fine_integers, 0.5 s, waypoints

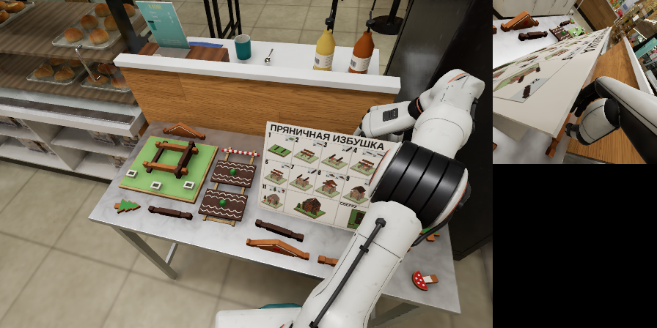R 626 -321 114, 14 -12 -98, 28 96 -8, 26, tips 21 43 176, 33 90 178, 9 90 178, -14 57 94, -31 56 85. Base. Camera 60 41 837, 60 6 -80, -2 -100 -9
62620,-32075,11420,4074,29542,-1532,2615,2133,4266,17636,3347,9026,17780,892,8998,17757,-1403,5727,9375,-3057,5564,8480,0,0,0

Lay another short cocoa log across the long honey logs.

56479,-48344,7191,4053,29566,-1825,2577,2162,4335,17638,3345,9029,17779,889,9000,17753,-1406,5726,9374,-3027,5573,8488,7,-12,-1
